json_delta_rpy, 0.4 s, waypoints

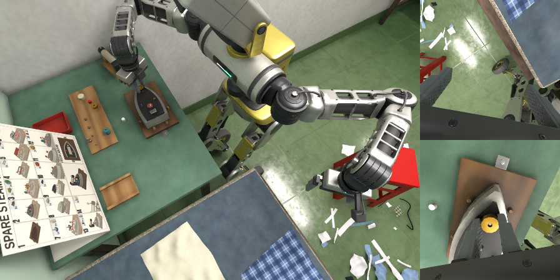R 328 -260 99, 0 0 -100, -93 -37 0, 24. L 89 479 147, 0 0 -100, 57 -82 0, 110. Base. Camera 463 395 863, -25 -35 -90, -79 61 -1

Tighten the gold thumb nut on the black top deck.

{"right": {"position": {"x": 1.0, "y": 0.3, "z": 0.0}, "rotation": {"roll": 0.0, "pitch": 0.0, "yaw": -0.5}, "grip": 0.36}, "left": {"position": {"x": 0.3, "y": 0.2, "z": -0.1}}}
